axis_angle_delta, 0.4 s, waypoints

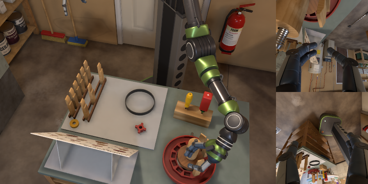R 389 -377 231, -19 25 -95, -96 -27 12, 126, tips 0 -75 146, 12 74 147, -12 74 147. L 403 794 229, 59 -36 -72, 49 87 -4, 26, tips 0 22 145, 12 -21 147, -12 -21 146. Base. Camera 802 1046 1233, -32 -51 -80, -85 52 0

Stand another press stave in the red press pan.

right position: 0.0 -0.1 0.0; rotation: 1.00 -0.01 -0.05 0.1; index: 0.0 0.0 0.0
left position: 7.4 -13.2 0.1; rotation: 0.20 0.24 -0.95 31.4; gripper: 2.6; thumb: 0.0 0.0 0.0; index: 0.0 0.0 0.0; middle: 0.0 0.0 0.0
base: 0.0 0.0 0.0
